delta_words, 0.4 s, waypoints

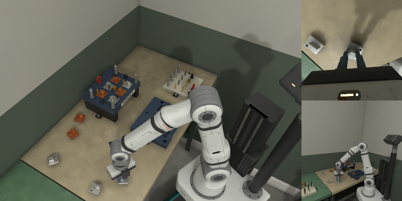R -81 1102 543, -1 100 0, 83 1 56, 22. Base. Camera 1142, 3 74 67, 100 -4 0

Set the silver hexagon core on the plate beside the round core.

R right 88 up 37 away 121 cw 16 close 22 B500500500
